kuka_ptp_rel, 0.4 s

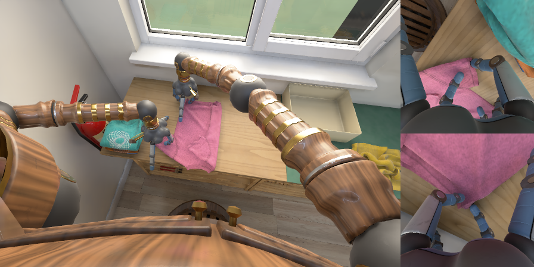R joints -18 69 -96 30 85 -68 -41, 748 200 858, 0 3 -100, 0 100 3, 26, tips 0 -22 178, 146 0 158, 0 23 179, -143 0 160. L joints 68 71 -126 121 54 -72 -25, 463 278 858, 0 0 -100, 0 100 0, 31, tips 0 26 179, 146 0 158, 0 -25 178, -145 0 159. Torso joints 480. Base. Camera 100 13 1706, 46 7 -88, 15 -99 0

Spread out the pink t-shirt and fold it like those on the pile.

R: PTP_REL {A1 0.99, A2 0.02, A3 -0.22, A4 1.55, A5 -0.41, A6 -0.05, A7 0.67}
R: GRIP(10.6)
R: SET_thumb({thumb_x 0.0, thumb_y 6.1, thumb_z -0.2})
R: SET_middle({middle_x 0.0, middle_y -6.1, middle_z -0.4})
L: PTP_REL {A1 -0.36, A2 -0.25, A3 0.08, A4 0.02, A5 -0.14, A6 -0.24, A7 0.39}
L: GRIP(18.1)
L: SET_thumb({thumb_x 0.0, thumb_y -5.9, thumb_z -0.2})
L: SET_middle({middle_x 0.0, middle_y 4.9, middle_z -0.1})
